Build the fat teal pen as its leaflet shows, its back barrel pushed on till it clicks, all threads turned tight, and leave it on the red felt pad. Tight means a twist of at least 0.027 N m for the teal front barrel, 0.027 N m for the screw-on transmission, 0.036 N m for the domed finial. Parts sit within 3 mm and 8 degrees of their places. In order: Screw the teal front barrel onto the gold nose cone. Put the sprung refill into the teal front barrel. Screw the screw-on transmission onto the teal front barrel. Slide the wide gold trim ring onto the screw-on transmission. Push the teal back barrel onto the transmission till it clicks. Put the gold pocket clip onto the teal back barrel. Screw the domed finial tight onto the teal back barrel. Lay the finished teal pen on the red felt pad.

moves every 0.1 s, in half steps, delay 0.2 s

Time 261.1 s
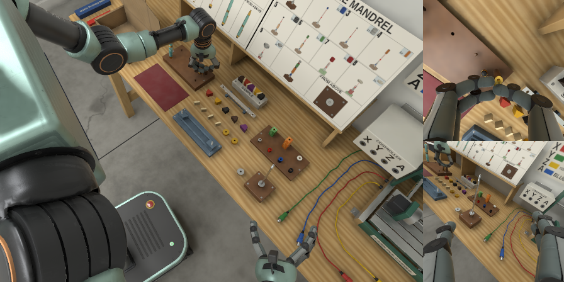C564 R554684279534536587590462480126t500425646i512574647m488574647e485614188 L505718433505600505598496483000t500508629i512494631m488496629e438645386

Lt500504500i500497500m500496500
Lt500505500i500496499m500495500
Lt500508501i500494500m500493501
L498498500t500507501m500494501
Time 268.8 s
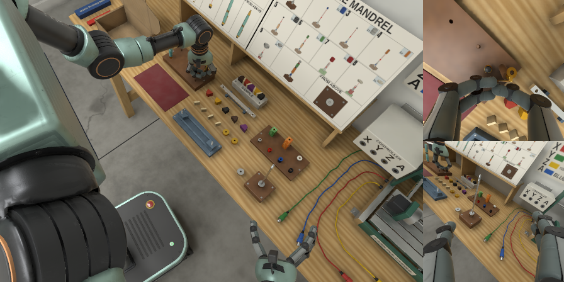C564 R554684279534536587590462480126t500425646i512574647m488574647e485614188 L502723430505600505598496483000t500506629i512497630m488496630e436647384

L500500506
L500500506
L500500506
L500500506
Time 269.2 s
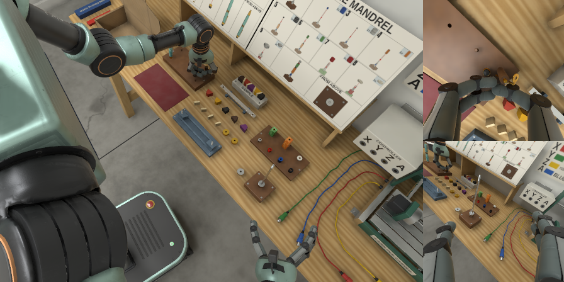C564 R554684279534536587590462480126t500425646i512574647m488574647e485614188 L503723432505600505598496483000t500506629i512497630m488496630e437646385

L500500504
L500500502
hold
hold
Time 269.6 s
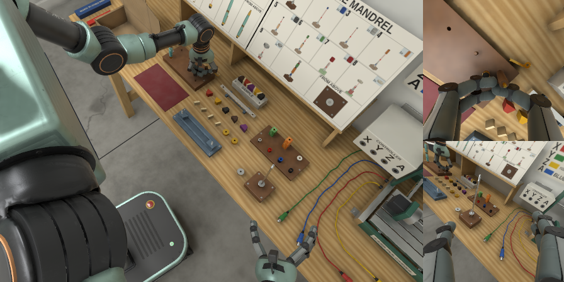C564 R554684279534536587590462480126t500425646i512574647m488574647e485614188 L504723433505600505598496483000t500506629i512497630m488496630e438645386

L494480494502510500500
L493462487504520500500t500500499i500499500m500499500
L497454486508530501500t500503500i500496500m500496500
L503458488510536501500t500505501i500493501m500493500
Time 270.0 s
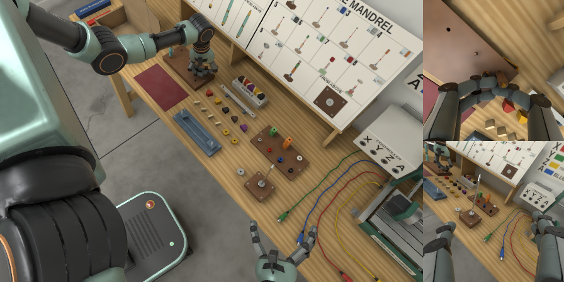C564 R554684279534536587590462480126t500425646i512574647m488574647e485614188 L503721432505600506598497478000t500506629i512497630m488496630e436647384

L518472499510542501500t500505501i500493501
L532484508512546501500
L537490513512546501500
L539492513512548501500
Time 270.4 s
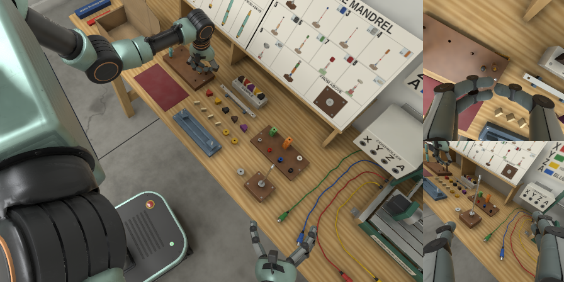C564 R554684279534536587590462480126t500425646i512574647m488574647e485614188 L506714431507599511588499453004t500511629i512490630m488490630e437647381

L537492515514548501500
L533496512514548499500
L524508508512544499500
L514520507510542501500
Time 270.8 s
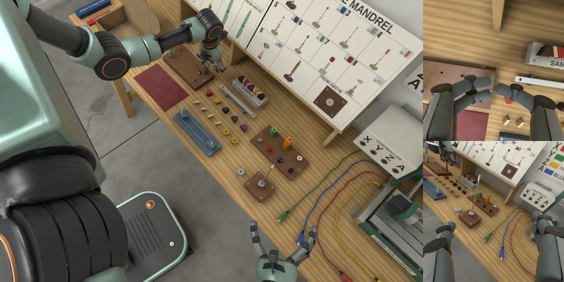C564 R555684279534536587590462480126t500425646i512574647m488574647e485614188 L515712434511598518566506425006t500512629i512489631m488489630e442644381

L504532506510540501500
L496538506510536499500
L492540503510534499500
L496532504508528499500
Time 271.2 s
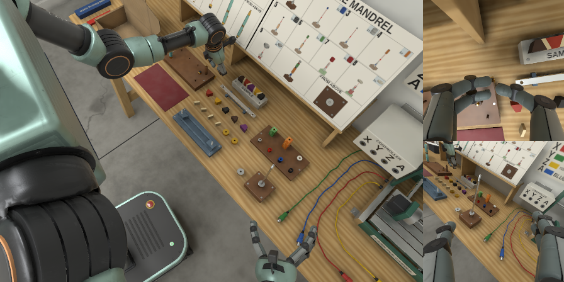C564 R554684279534536587590462480126t500425646i512574647m488574647e485614188 L518717435516596521541513410006t500512629i512489631m488489630e442644382

L496518500504516500500
L498506500502506500500
L498498500
hold
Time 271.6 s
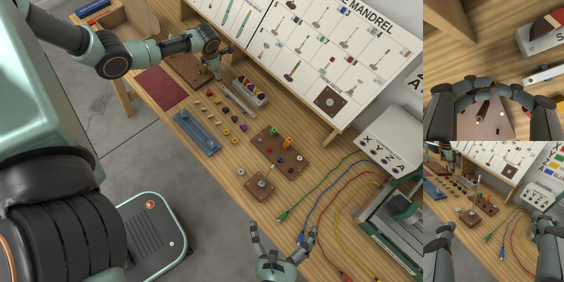C564 R554684279534536587590462480126t500425646i512574647m488574647e485614188 L517723436520595522525517405006t500512629i512489631m488489630e441645382

L498500500
L502510504
L507518509
L509522509
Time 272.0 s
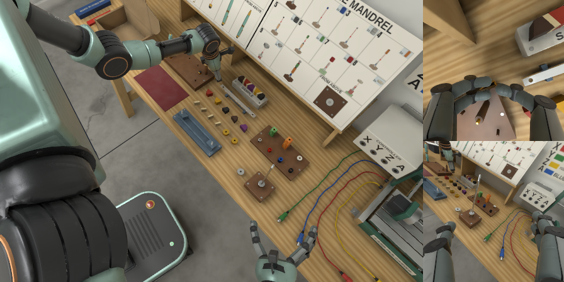C564 R554684279534536587590462480126t500425646i512574647m488574647e485614188 L518724436520595522525517405006t500512629i512489631m488489630e442644382

L508520507
L502518504
L498514502
L496510500
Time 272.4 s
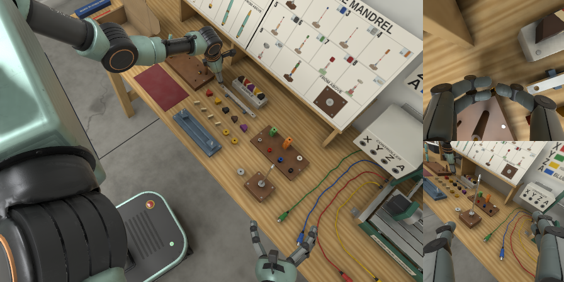C564 R555684279534536587590462480126t500425646i512574647m488574647e485614188 L520728437520595522525517405006t500512629i512489631m488489630e447639385

L498508500
L498506500
L500502502
L500502502
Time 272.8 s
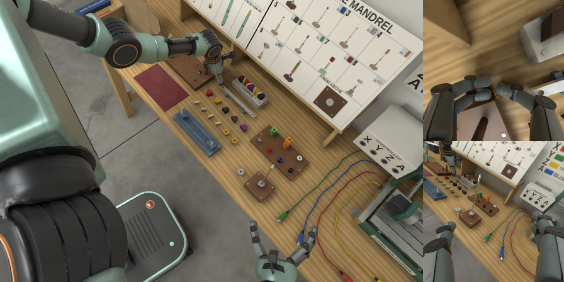C564 R554684279534536587590462480126t500425646i512574647m488574647e485614188 L520731437520595522525517405006t500512629i512489631m488489630e449637387

hold
hold
L496500500m500499501
hold
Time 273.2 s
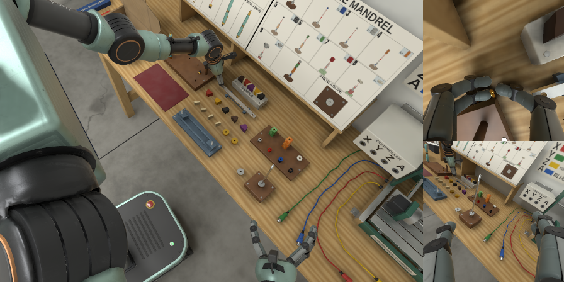C564 R554684279534536587590462480126t500425646i512574647m488574647e485614188 L520732438520595522525517405005t500512629i512489631m488490630e450636387

hold
L496498502
L494496502t500496500i500504500m500503501
Lt500495500i500505500m500504501
Lt500495500i500505500m500505500
Lt500498500i500502500m500502500
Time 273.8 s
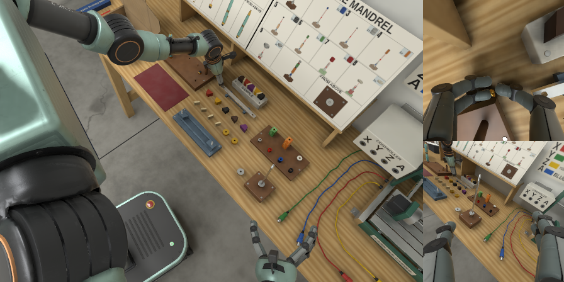C564 R554684279534536587590462480126t500425646i512574647m488574647e485614188 L520731438520595522525517405000t500509629i512492631m488492631e449637387

Lt500499499i500502499m500502499
Lt500497497i500503498m500503498
Lt500497498
Lm500502499
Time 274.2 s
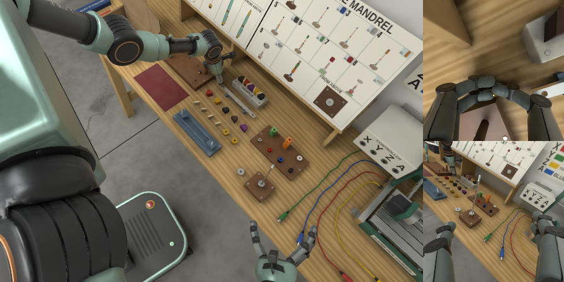C564 R554684279534536587590462480126t500425646i512574647m488574647e485614188 L520732438520595522525517405000t500506628i512495630m488494630e449637387

hold
Lt500499500m500501500
L498490500t500500501i500500501
L500482500
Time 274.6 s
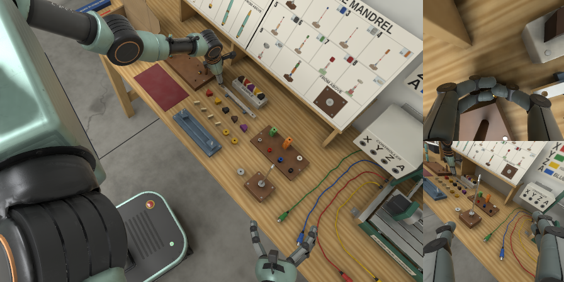C564 R554684279534536587590462480126t500425646i512574647m488574647e485614188 L520731438520595523525517405000t500506628i512496629m488495630e449637387

L500474500
L498468500t500499499
L498466500i500501499
L498468500
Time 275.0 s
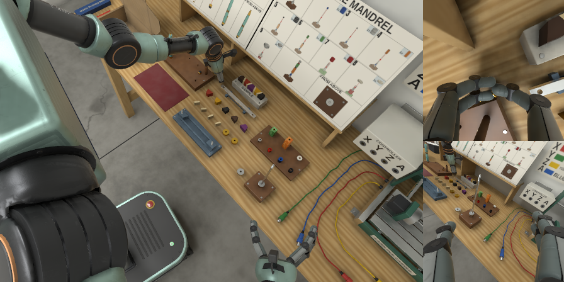C564 R554684279534536587590462480126t500425646i512574647m488574647e485614188 L520727438520595523525517405000t500506629i512495630m488495630e446640385

L498478500
hold
L498498502
hold
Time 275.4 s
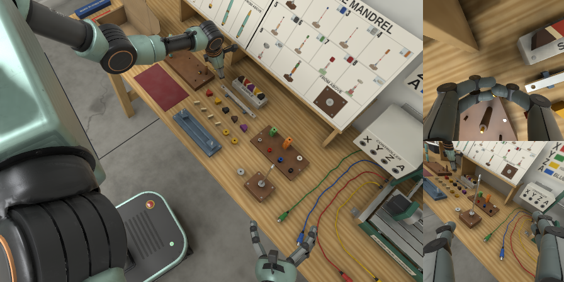C564 R554684279534536587590462480126t500425646i512574647m488574647e485614188 L520722438520595522525517405000t500506629i512495630m488495630e445642384

L496496502500502500500
L490484497506512504500
L484472495513526511500t500499499
L480464497519542517500m500502499
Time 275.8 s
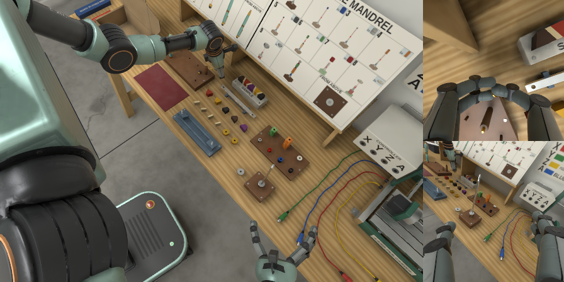C564 R555684279534536587590462480126t500425646i512574647m488574647e485614188 L520721438520595523522519404000t500506629i512495630m488495630e444642383

L476462500523552522500
L472466504524558526500
L472472506524558528500t500498499i500502499
L471476510526558530500
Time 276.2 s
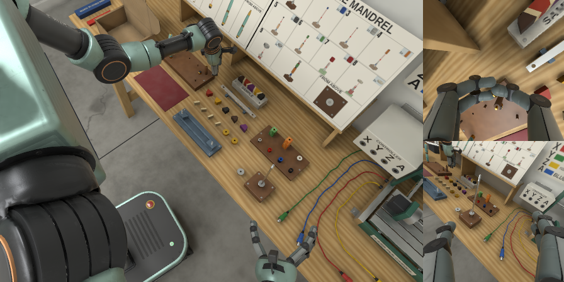C564 R554684279534536587590462480126t500425646i512574647m488574647e485614188 L515713438515593533478536409000t500506628i512495630m488495630e439647378

L471480510524556530500
L471482512522556532500
L469484514522558534500
L471484514522556536500
